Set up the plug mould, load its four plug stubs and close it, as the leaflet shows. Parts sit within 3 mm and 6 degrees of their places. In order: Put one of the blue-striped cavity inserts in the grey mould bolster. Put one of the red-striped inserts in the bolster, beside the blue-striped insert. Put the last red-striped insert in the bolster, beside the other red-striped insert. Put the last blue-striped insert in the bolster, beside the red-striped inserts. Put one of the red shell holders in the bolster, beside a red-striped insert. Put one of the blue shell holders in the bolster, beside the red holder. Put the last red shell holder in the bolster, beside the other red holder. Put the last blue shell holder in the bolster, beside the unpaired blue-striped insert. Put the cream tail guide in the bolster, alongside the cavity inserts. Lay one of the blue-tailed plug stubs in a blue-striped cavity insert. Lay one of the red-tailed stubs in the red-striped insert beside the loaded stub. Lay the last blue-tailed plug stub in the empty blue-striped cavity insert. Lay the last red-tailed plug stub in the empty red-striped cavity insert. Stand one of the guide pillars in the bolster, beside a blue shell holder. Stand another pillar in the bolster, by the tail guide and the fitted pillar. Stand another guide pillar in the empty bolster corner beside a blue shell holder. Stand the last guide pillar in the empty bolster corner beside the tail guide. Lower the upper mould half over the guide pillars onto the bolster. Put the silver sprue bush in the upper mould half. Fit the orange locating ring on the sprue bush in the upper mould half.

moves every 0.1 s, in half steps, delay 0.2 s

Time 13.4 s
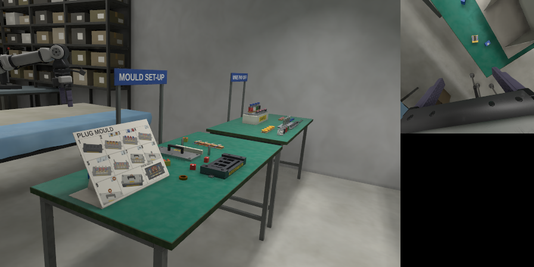C513 R349549579507600506562500421110e258516562

B515458513
B516457513
B516456514
B516455515
B516454515
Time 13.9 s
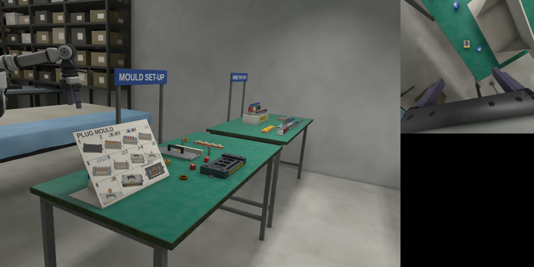C513 R362548570507600506565500424110e272516549

B517453515
B517453515
B517453515
B517453515
B517452515
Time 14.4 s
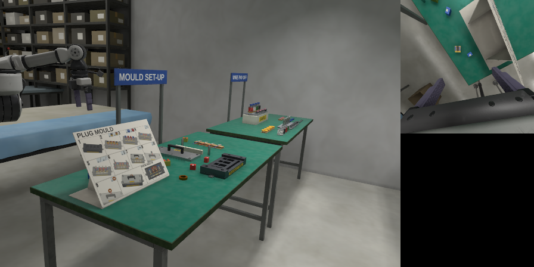C513 R376548560507600506569500428110e288516535

B517452515
B517453515
B517454514
B516455514
B516455514
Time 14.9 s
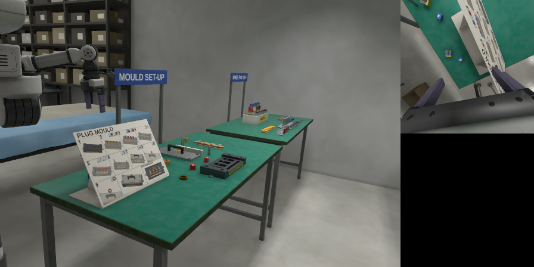C513 R392548551506600507573500432110e305516521

B515456514
B515458513
B515460513
B514461513
B513463512
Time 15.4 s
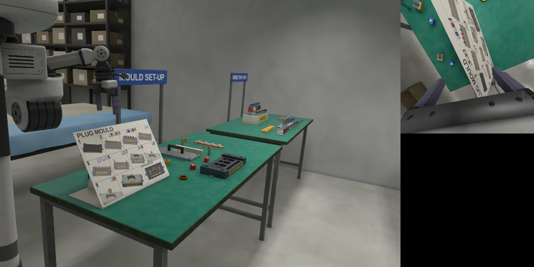C513 R407548543506600507576500435110e321516509

B512465511
B512467510
B511469510
B510471509
B509473508
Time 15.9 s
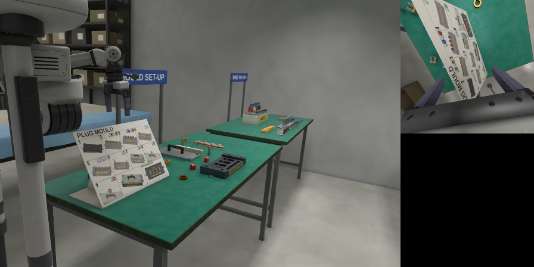C513 R419548538506600507579500439110e336516500

B508476507
B508479507
B507482506
B505485505
B504488504
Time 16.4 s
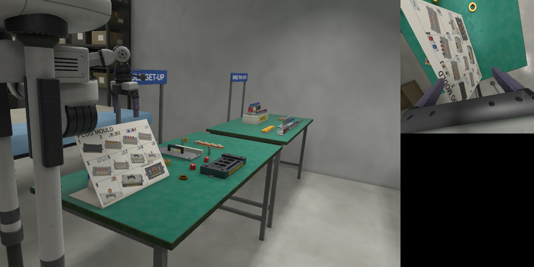C513 R428548534505600507581500441110e346516493

B503490503
B503493502
hold
hold
hold
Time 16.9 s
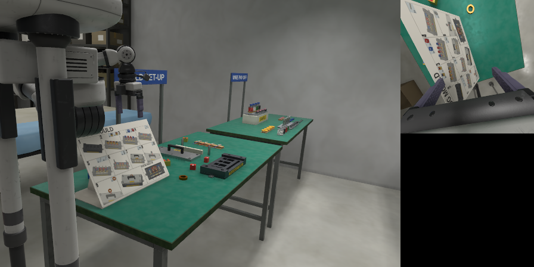C513 R431548533505600507581500442110e351516491

hold
hold
R515510509501498498500
R534520518504496498500
R556534531508494495500
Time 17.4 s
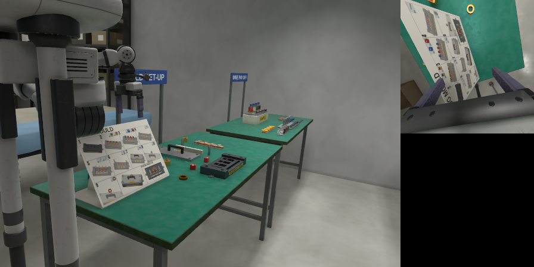C513 R431549533505600508581500442110e351516491

R571542541510494495500
R582550545511492493500
R586552547511492493500
R581548544510492492500
R569542540509494494500
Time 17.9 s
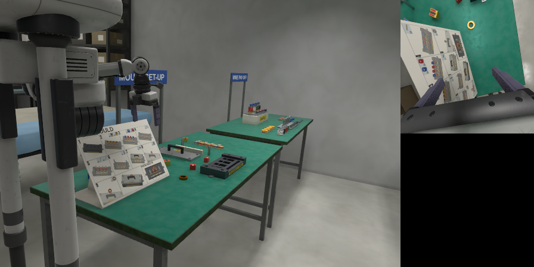C513 R448559543509598515585500447110e359518501

R552532529508494495500
R537522520507496497500
R520510510
hold
hold
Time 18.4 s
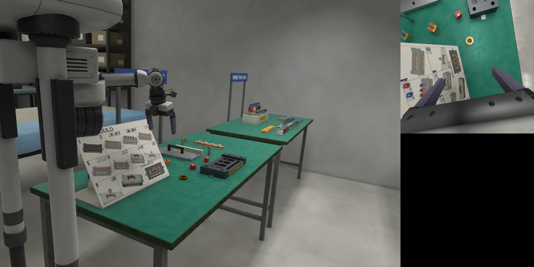C513 R462567551512597522587500451110e370521511

hold
hold
R495482501500496500460
R484462507497490501460
R460448516497484501460
R435450526496482502500
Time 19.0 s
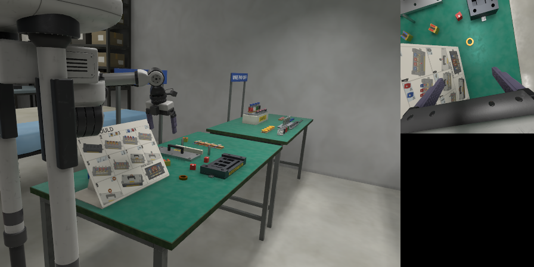C513 R462565551512597522588500452110e370521511

R413462536495480501500
R401476540495476501464
R394488543495476501500
R392496542493476503500
R392500542493476503500
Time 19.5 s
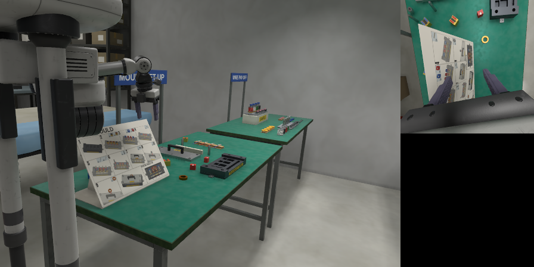C513 R442555559507598520595499469069e363516504

R394500543495476501500
R394500543495476501500
R392502542495476501500
R395504542496476502500
R395508542495476501500
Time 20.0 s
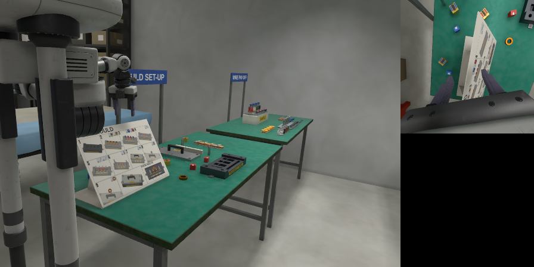C513 R414555570502599515600499490064e355517496

R398518541495476501500
R402534539495476501500
R414558534495476501500
R430578527496476500500
R452596518496476500500
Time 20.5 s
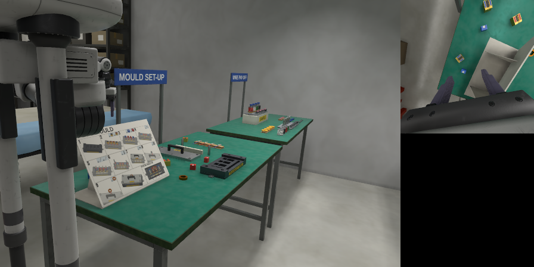C513 R387560580499600510599500512064e352519494

R470606510496476500500
R486612503494476499500
R496614500494476499500
R501614498496476500500
R501610498497476498500
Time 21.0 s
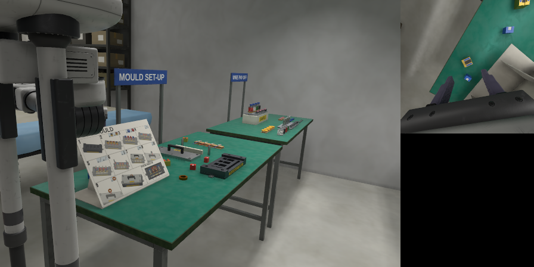C513 R378586583499600504594500533064e352531495

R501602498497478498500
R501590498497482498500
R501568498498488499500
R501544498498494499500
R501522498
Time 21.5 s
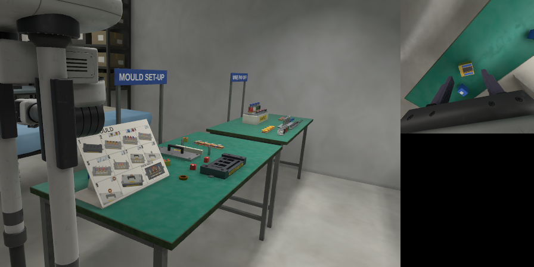C513 R378613583500600501586500550064e353544497

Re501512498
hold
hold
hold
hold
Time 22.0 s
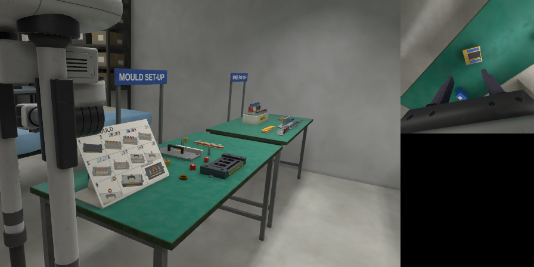C513 R378617583501600500586500552064e354548497

R500496516500498500500
R501494533
R501498552
R500506558
R500526549501498503500
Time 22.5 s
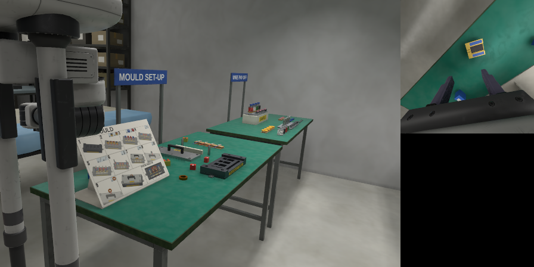C513 R378616587501600500585500553064e356548499

R500542531
R501544514
R500532504
R500518500
hold
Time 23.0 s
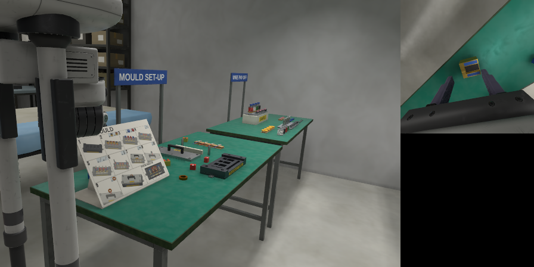C513 R378624596500600500585500553064e367550508

hold
R500500500500500500460
R500500500500500500460
R500500500500500500460
hold
R497500498500500500460
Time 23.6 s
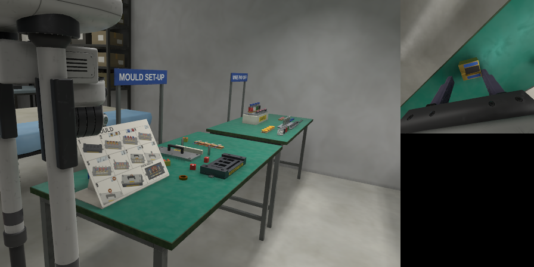C513 R378625596500600500585500553057e367552508

R498500499501500498490
R497500501500500500490
R499500502500500500490
hold
R500500500
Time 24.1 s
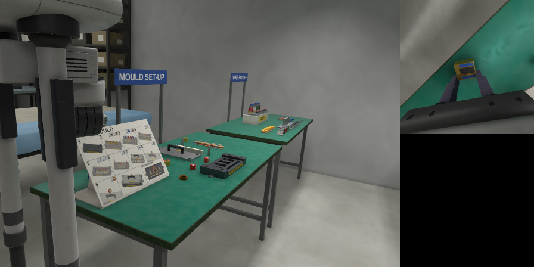C513 R378625596500600500585500553040e367552508

hold
hold
hold
R500500500500500500512
hold
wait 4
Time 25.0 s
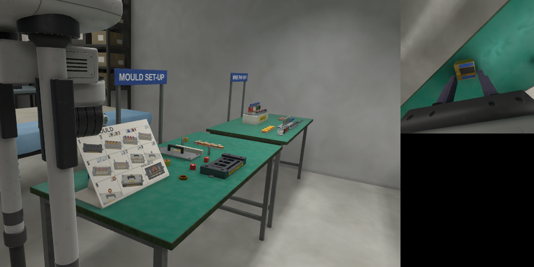C513 R378625596500600500585500553048e367552508

R495500509
R487500522
R484500526500500500460
R491500515500500500460
R497500505500500500460
R500500500
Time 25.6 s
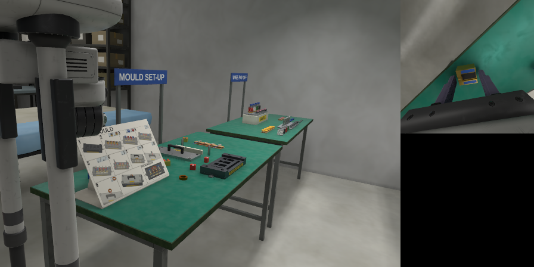C513 R376625600500600500585500553052e371551511

R500500500500500500460
hold
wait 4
R500480500
R503456499
R504424498500496500500
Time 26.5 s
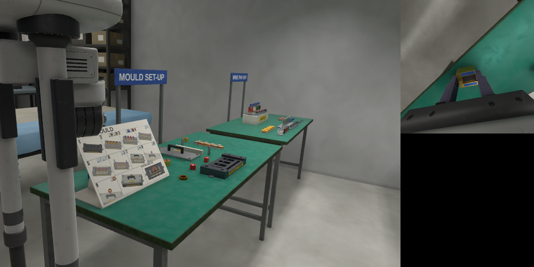C513 R375625600500600500585500553040e372551512

R508404495500494500500
R512392491500494500500
R521390485500494500500
R529390475500492500500
R535392470500492500500
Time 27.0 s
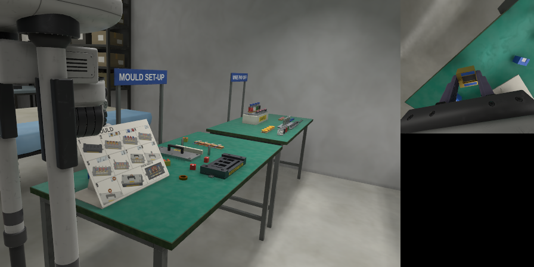C513 R378604599500600500583500556040e367542510

R541396464498494499500
R545400460498494499500
R550406453500494500500
R553410448500492500500e484464481
R556416443498492499500e487468483
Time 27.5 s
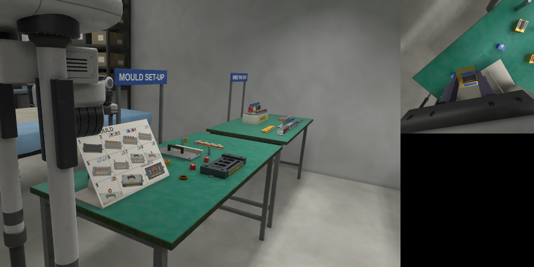C513 R388577590500600500579500561040e361528505

R558422439498494499500e488464481
R561428434500494500500e489444475
R566432430500494500500e493436473
R569442425499492497500e494446475
R573450422499492497500
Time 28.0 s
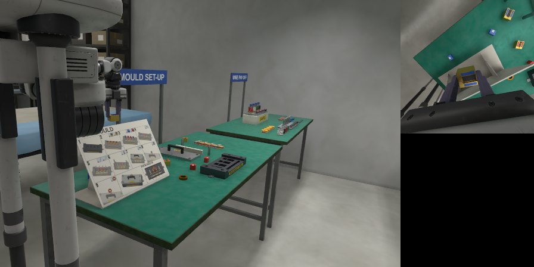C513 R403557574499600501575500566040e358517499

R572462420498492499500
R576470417498494499500
R577480416498494499500
R577488416501494498500
R578500414501492498500e509494505
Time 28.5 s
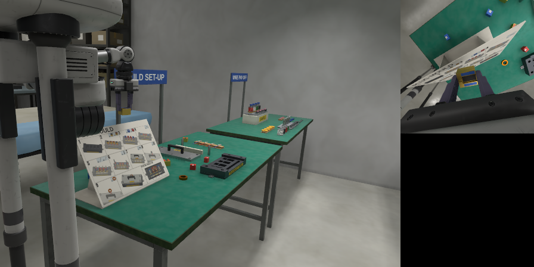C513 R422547554500600500571500570040e357507494

R578510414498492499500
R579520417498494499500
R578526418498494499500
R576534417499494497500
R573538418499492497500
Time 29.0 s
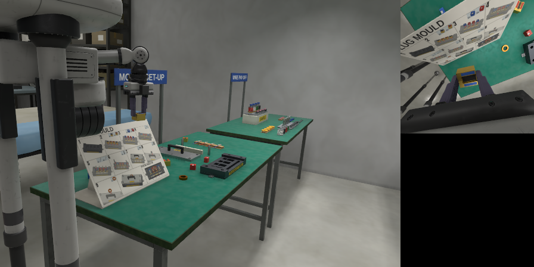C513 R441549532499600500567500575040e360504496

R570544419498492499500e538504537
R569550420498494499500e547508542
R568554422500494500500e554510547
R563556423500494500500e560530555
R561556422499494497500e566532554
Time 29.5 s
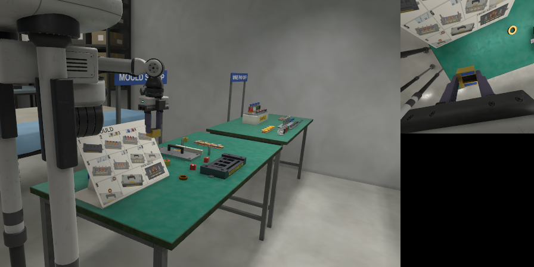C513 R460561511500600500562500579040e369503504

R559558421499492497500e574516547
R556558419500492500500
R553560417500494500500
R550560418500494500500
R548558417498494499500
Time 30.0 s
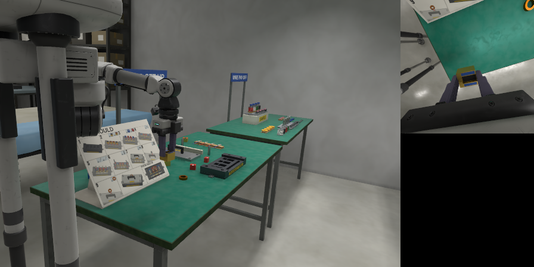C513 R475577491500600501557500582040e388507517

R546556413498492499500
R541556410500492500500
R537554408500494500500
R534550406500494500500
R527542409500494500500
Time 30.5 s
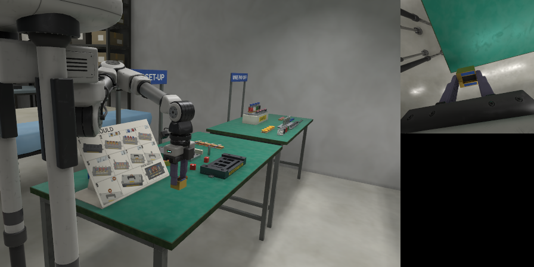C513 R487593469500600501551500586040e418509524

R522532417498494499500
R514520438498496499500
R507512458500496500500
R502504478500498500500
hold
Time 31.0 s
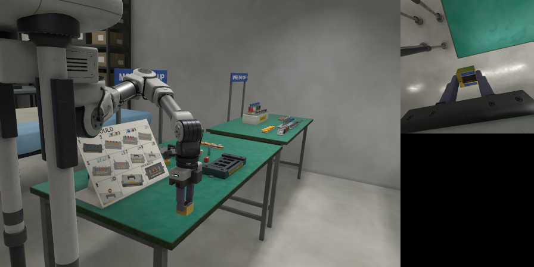C513 R493602449500600500548500588040e447515522

hold
hold
hold
hold
B500499501
B500496503
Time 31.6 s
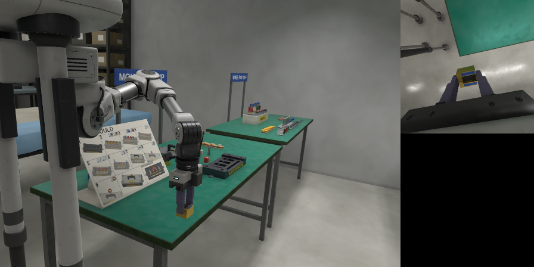C513 R494603447500600500547500588040e451516521

B500493505
B501490507
B501487509
B501484511
B501481513
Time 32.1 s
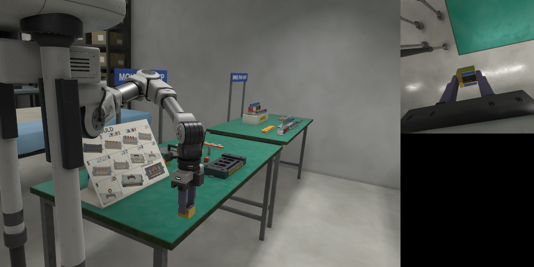C513 R495602447500600500546500589040e451516520

B502479515
B502476517
B503474519
B503471520
B503469522
